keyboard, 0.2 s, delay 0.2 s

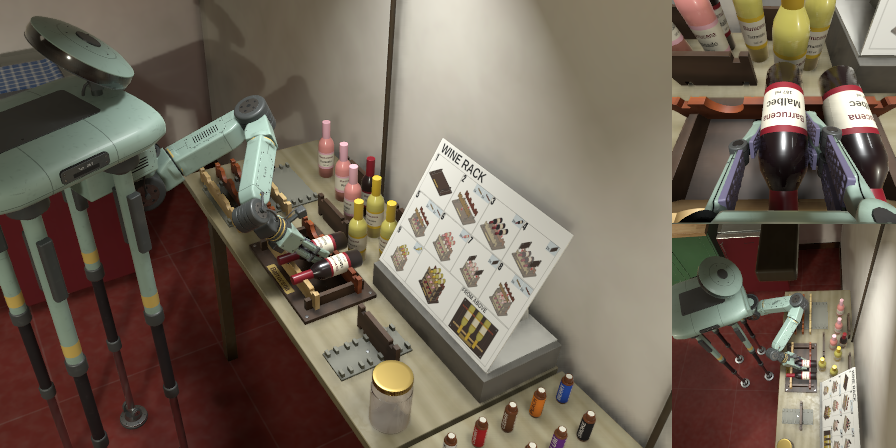R -42 1167 1427, 62 71 34, 48 0 -88, 49. Base. Camera 1238, 1 60 80, 100 -1 0

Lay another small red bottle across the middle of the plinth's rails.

> x11
